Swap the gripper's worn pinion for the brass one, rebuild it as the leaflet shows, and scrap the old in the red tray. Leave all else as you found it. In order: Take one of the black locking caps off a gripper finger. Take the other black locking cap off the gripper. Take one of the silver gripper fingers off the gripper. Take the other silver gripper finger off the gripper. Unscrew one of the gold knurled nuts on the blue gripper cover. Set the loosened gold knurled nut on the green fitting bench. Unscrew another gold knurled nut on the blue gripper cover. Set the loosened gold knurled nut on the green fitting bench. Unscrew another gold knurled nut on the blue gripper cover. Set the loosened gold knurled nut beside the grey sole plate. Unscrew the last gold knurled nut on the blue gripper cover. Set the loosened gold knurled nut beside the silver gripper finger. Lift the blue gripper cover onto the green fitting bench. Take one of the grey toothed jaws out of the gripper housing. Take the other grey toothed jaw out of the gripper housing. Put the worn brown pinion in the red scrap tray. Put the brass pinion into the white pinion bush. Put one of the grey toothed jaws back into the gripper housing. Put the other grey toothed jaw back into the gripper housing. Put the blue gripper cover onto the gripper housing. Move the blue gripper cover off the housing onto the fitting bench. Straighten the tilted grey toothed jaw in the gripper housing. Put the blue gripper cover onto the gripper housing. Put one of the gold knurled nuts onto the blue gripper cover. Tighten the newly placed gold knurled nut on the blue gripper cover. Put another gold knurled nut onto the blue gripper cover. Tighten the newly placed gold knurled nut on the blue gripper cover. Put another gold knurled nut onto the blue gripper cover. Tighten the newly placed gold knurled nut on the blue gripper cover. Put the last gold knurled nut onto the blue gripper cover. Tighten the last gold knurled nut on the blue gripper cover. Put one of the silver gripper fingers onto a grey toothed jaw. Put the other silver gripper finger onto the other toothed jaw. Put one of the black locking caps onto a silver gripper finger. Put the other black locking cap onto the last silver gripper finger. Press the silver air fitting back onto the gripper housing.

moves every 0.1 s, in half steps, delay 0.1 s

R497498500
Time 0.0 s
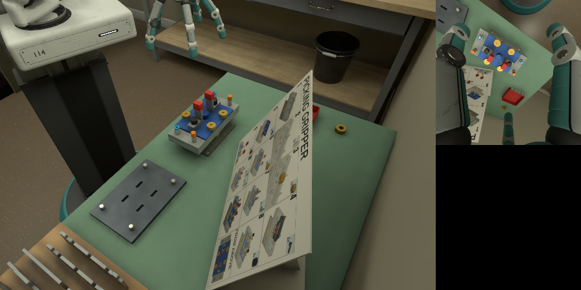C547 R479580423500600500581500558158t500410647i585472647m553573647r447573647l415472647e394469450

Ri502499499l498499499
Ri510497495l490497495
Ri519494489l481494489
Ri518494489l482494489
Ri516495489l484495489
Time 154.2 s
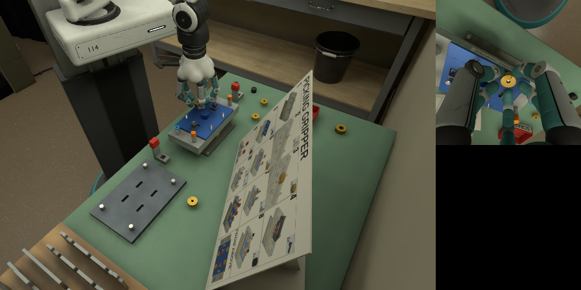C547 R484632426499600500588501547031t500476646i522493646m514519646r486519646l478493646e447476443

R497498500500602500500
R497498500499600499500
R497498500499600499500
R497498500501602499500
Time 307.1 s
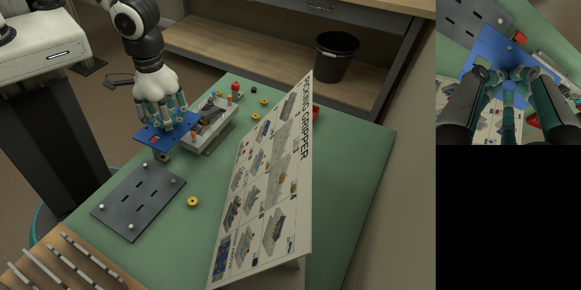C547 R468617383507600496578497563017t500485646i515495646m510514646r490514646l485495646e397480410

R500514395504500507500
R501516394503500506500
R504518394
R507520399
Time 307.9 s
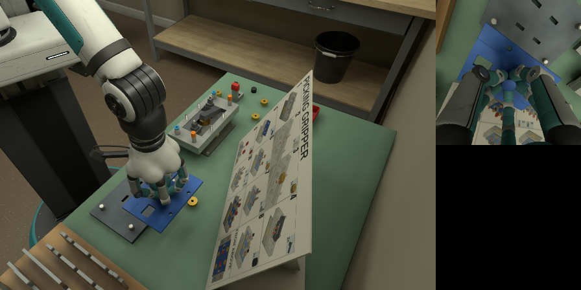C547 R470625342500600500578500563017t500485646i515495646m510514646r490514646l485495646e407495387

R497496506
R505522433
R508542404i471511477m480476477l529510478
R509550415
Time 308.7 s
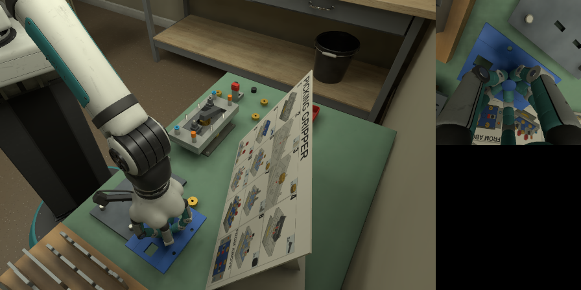C547 R472639327500600500578500563017t500485646i515495646m510515646r490514646l485495646e413509377

R499512499
hold
hold
hold
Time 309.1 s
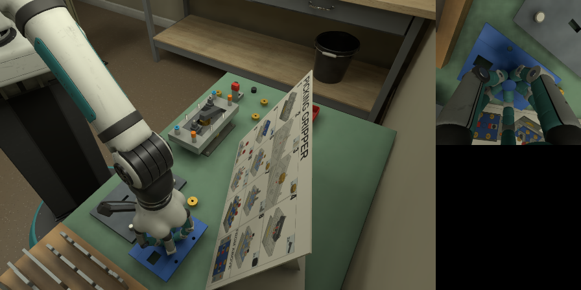C547 R472643326500600500578500563017t500485646i515495646m510515646r490514646l485495646e414512375

hold
R496510502
R496522502
R497522500500498500500
R497516500t500515491i477508484m484481483r516481484l522508484
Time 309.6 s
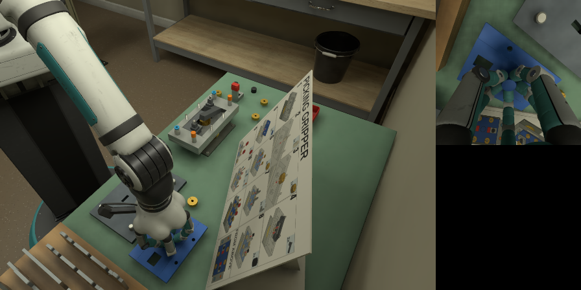C547 R472646326500600499578500563017t500485646i515495646m510515646r490514646l485495646e414514375

Rt500505498i492503496m494493496r506493496l508503496
Rt500499500i501500500m500500501r500500501l499500500
Rm500501500r500501500
Rt500499499m500500499r500500499
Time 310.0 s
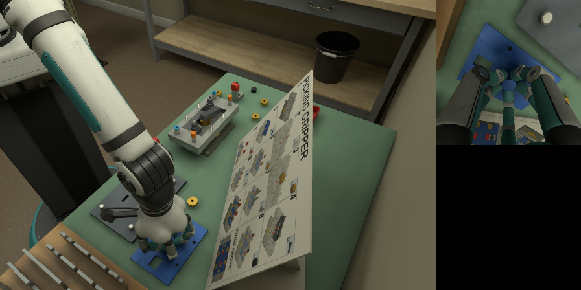C547 R472649326500600500577500563019t500484646i516495646m510515646r489515647l484495646e415516374

Ri500500499m500500499r500500499l500500499
Rt500498499i502499499m501502499r499502499l498499499
Rt500493500i506498499m504505499r497504499l494498499
Ri506498500m504505500r497505500l494498500
Rt500497501i503499501m502502501r498502501l497499501
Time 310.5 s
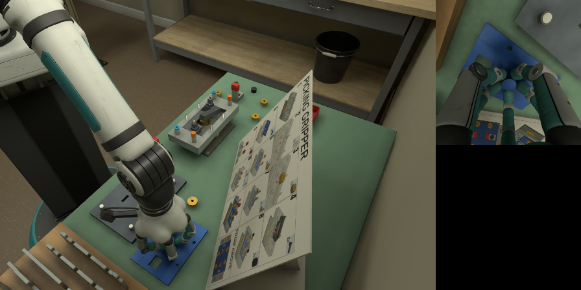C547 R472649326500600499577500563026t500480646i519494646m512518646r488518646l481494646e415515374

Rt500496501i504499501m503503501r498503501l496499501
R497496500m501501500r499501500
Ri502499500l498499500
Rt500499500
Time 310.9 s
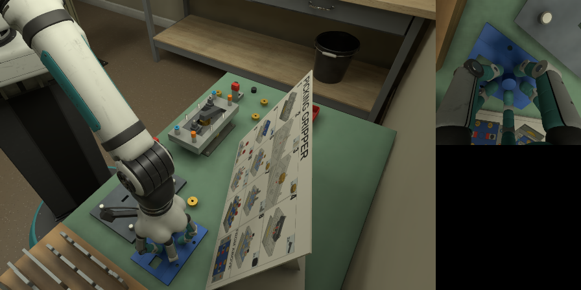C547 R472648326500600499577500563036t500474647i524493646m516522646r485521647l476492647e415515374

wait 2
R499484501
R499470504t500502500i499500500m500499500r501499500l501500500
R502456527501496499500t500505500i496501500m498497500r503496500l504501500
R507448551500490500500t500505500
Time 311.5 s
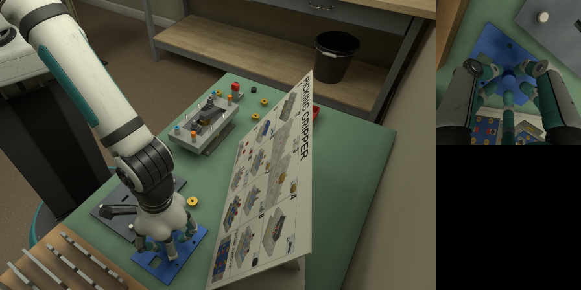C547 R472645326501600499577500563037t500474647i525492646m516522646r485521647l475492646e414513375

R514440573500486500500t500504500i496501500m498497500r502496500l505502500
R516438591500484500500i497501500m498497500r501498500l503501500
R516438597500482500500t500504498i496501498m498497498r503496498l504502498
R517440599501482501500t500509496i489504494m493491495r507490494l511504494
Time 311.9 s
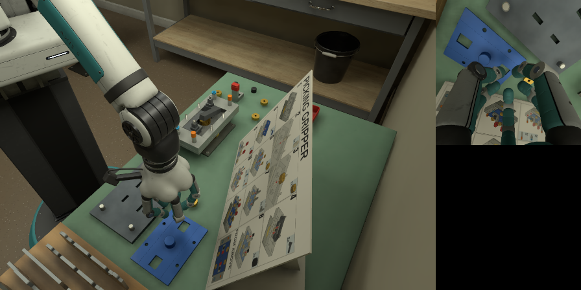C547 R475633342501600499571500571027t500479647i521493647m514519646r487517647l480493647e412502385

R519446600501482501500t500500501i499500500m499499500r500500501l500500501
R519454603501480501500t500497502m500501502r498503502l498499502
R520464607503480500500t500495502
R520474610503480500500
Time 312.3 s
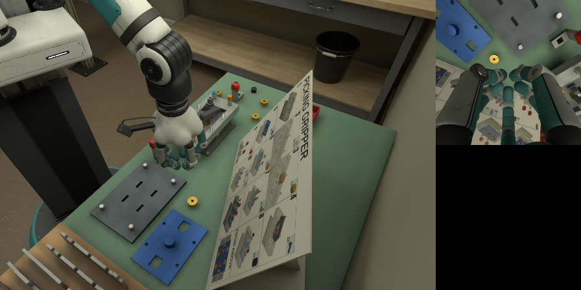C547 R479621364500600499560501580020t500482646i517494645m511515645r490514646l483495646e410492399

R519484611500478500500
R520492613500478500500
R520496613503480500500l499500500
R520498613503480500500
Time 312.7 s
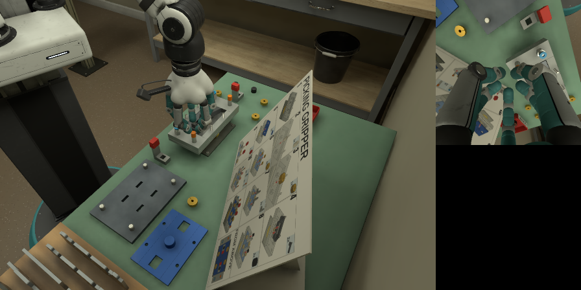C547 R485618389500600499546501589025t500480646i519494646m512517646r488517647l481494647e410488410

R520498613500480500500
R519498608500480500500
R516498594503482500500
R512498577503484500500
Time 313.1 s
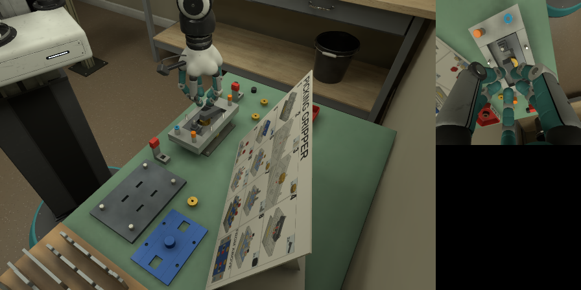C547 R489618411500600499533501594025t500480646i519494646m512517646r488517647l481494647e412488421

R509498555501490499500
R505498532501494499500
R500498514
R499498504
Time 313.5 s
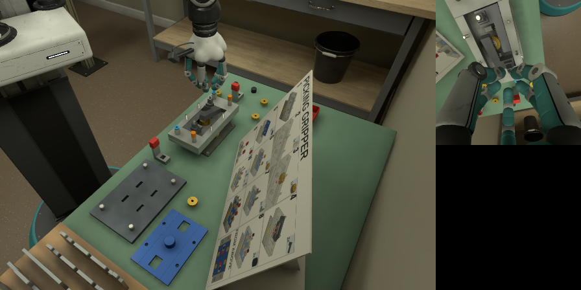C547 R492618427500600500523500597025t500480646i519494646m512517646r488517647l480494647e413489426

hold
hold
R499502504494502503500
R500508506489504509500
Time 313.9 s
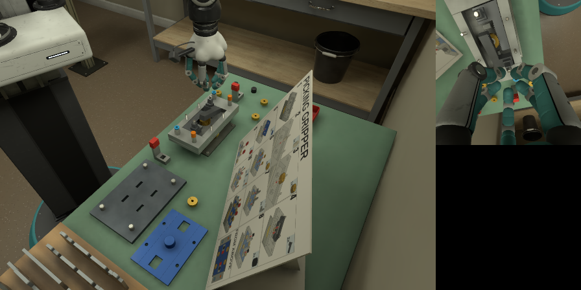C547 R492618428500600500523500597025t500480646i519494646m512517646r488517647l480494647e414489426

R503512508485506510500
R505514510481506512500
R506516511481506512500
R505516510481508512500
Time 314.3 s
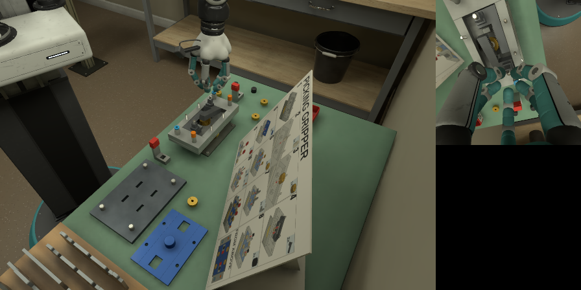C547 R493621429492599489526512596025t500480646i519494646m512517646r488517647l480494647e418494430

R502518510481506512500
R502520507482506510500
R499526501489504506500
R494530495
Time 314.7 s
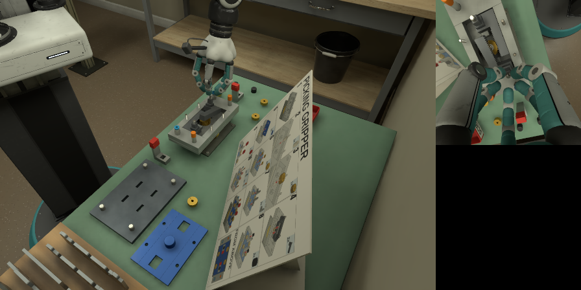C547 R494625431483595476529529591025t500480646i519494646m512517646r488517647l480494647e425502435

R491524492
R491518495
R494514497
R496510496t500502500i499501500m500499500r501498500l502500500
